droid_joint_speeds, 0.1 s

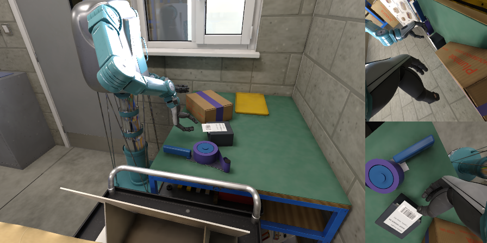R joints 31 61 -77 114 -161 56 74, 387 -303 911, 88 -2 -47, -47 1 -88, 26, tips 15 27 125, 21 67 125, 4 67 125. L joints -17 11 -37 104 29 6 -115, 365 12 986, 99 4 -11, -5 100 -7, 70, tips 15 -5 124, 21 -89 125, 4 -89 125. Torso joints 471. Base. Camera 334 -1145 1409, 0 87 -49, 100 -2 -3

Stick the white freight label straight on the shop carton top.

[0.11, -0.17, 0.03, -0.33, 0.17, -0.10, -0.20, 0.73, 0.000, 0.000, 0.000, 0.000, 0.000, 0.000, 0.000, 0.000, 0.000, 0.00, 0.00, 0.00, 0.00, 0.00, 0.00, 0.00, 0.28, 0.000, 0.000, 0.000, 0.000, 0.000, 0.000, 0.000, 0.000, 0.000, 0.000, 0.000, 0.000, 0.00]
